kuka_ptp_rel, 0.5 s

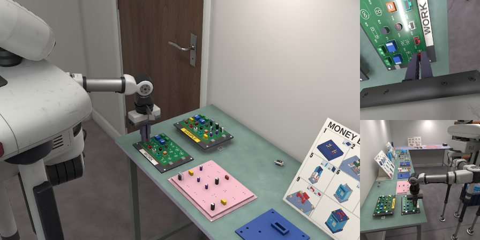R joints -77 96 96 106 85 82 71, 686 205 47, 0 0 -100, -99 16 0, 6. Torso joints 600. Base. Camera -142 -839 953, 59 61 -53, 72 -69 1

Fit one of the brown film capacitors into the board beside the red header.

PTP_REL {A1 0.01, A2 -0.28, A3 0.41, A4 -0.25, A5 0.34, A6 -0.30, A7 0.24}
GRIP(0.0)
